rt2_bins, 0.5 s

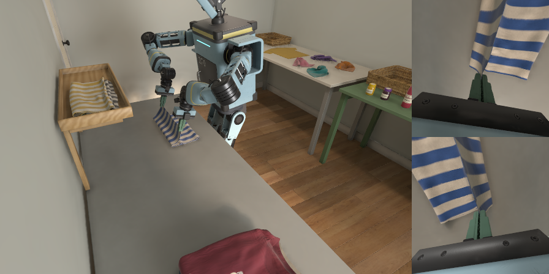R 344 -117 902, 28 0 -96, 96 2 28, 2. L 342 206 901, 28 -1 -96, -96 0 -28, 2. Base. Camera 715 1285 1611, -36 -75 -56, -90 44 0

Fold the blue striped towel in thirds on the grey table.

0 82 128 97 129 103 128 255 82 127 97 129 103 128 255 128 128 128
